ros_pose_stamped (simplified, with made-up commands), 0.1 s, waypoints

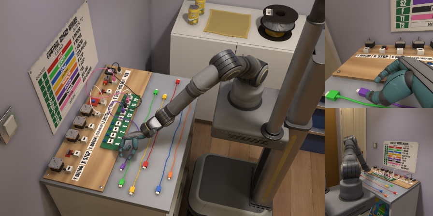R 479 389 898, 9 76 -65, 99 -12 0, 12, tips 13 21 105, 13 56 106, 5 37 62. Base. Camera 164 1054 1960, 17 -66 -74, -97 -24 0
pose: {position: {x: 0.4786, y: 0.3892, z: 0.8980}, orientation: {x: -0.678, y: -0.604, z: -0.314, w: 0.279}}
gripper: {position: 0.0124}
thumb: {thumb_x: 0.0129, thumb_y: 0.0214, thumb_z: 0.1049}
index: {index_x: 0.0127, index_y: 0.0563, index_z: 0.1056}
middle: {middle_x: 0.0051, middle_y: 0.0366, middle_z: 0.0622}
base: {forward: 0.0000, left: 0.0000, turn_left: 0.000}

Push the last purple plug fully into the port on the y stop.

pose: {position: {x: 0.4786, y: 0.3898, z: 0.8955}, orientation: {x: -0.676, y: -0.606, z: -0.314, w: 0.277}}
gripper: {position: 0.0131}
thumb: {thumb_x: 0.0128, thumb_y: 0.0213, thumb_z: 0.1049}
index: {index_x: 0.0126, index_y: 0.0561, index_z: 0.1055}
middle: {middle_x: 0.0047, middle_y: 0.0365, middle_z: 0.0617}
base: {forward: 0.0004, left: 0.0007, turn_left: 0.000}
